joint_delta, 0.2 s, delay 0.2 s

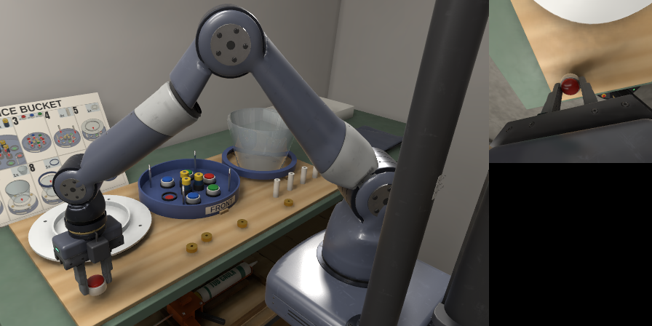R joints -51 53 76 0 51 49, 384 404 53, 0 0 -100, 4 -100 0, 36. Torso joints 549. Base. Camera -206 607 583, 64 -64 -42, -69 -72 4

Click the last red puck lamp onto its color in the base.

R603464538495499341464 B500500500
